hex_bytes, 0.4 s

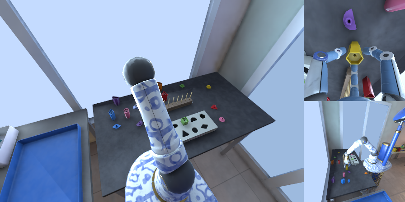R -28 730 536, 0 100 0, -10 0 100, 48, tips 0 -32 147, 27 16 146, -28 16 146. Base. Camera 803, 0 75 66, 100 0 0

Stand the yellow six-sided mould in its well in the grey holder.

800800800800800800DE58008857DC76A7AB7CD88F7B07CB800800800
